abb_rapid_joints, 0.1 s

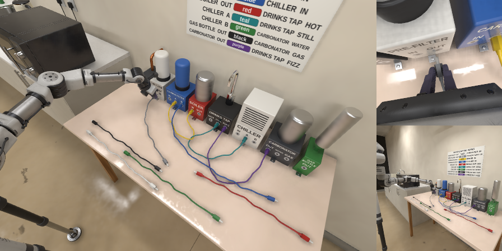R joints -30 92 105 60 -85 -56 -35, 989 6 62, 42 -1 -91, 0 -100 1, 18. Torso joints 672. Base. Camera 372 -656 829, 54 35 -76, 57 -82 3
MoveAbsJ [-30.0,91.8,104.9,60.4,-85.3,-56.2,-35.0], vmax, fine, tool0;
g_MoveTo 17.6;
Set_torso [671.7];
Set_base [0.0,0.0,0.0];

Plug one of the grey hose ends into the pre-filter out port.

MoveAbsJ [-29.2,91.1,104.5,58.6,-85.6,-56.1,-33.5], vmax, fine, tool0;
g_MoveTo 0.0;
Set_base [0.0,-0.2,0.0];
